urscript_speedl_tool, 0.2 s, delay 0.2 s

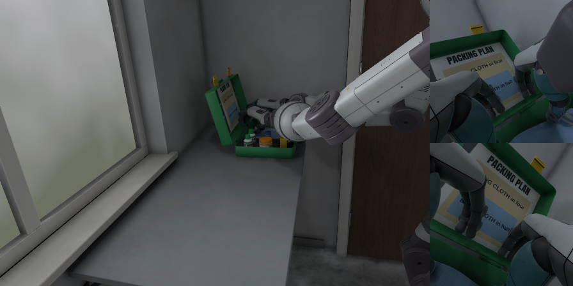R 153 500 1551, -53 79 31, -68 -61 40, 56, tips 21 20 153, 30 96 154, 6 97 155. L 123 497 1453, -33 75 57, 56 64 -52, 57, tips 21 -19 153, 29 -97 155, 6 -96 155. Base. Camera 560, -3 36 93, 100 9 0

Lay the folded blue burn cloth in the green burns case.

speedl(in_tool([0.002, 0.027, 0.005, 0.00, 0.00, 0.00]), a=5) # right
rq_move(135) # right
set_thumb([0.000, 0.000, 0.000]) # right
set_index([0.000, 0.000, 0.000]) # right
set_middle([0.000, 0.000, 0.000]) # right
speedl(in_tool([-0.008, -0.029, 0.001, 0.00, 0.00, 0.00]), a=5) # left
rq_move(133) # left
set_thumb([0.000, 0.000, 0.000]) # left
set_index([0.000, 0.000, 0.000]) # left
set_middle([0.000, 0.000, 0.000]) # left
set_base([0.000, 0.000, 0.00])
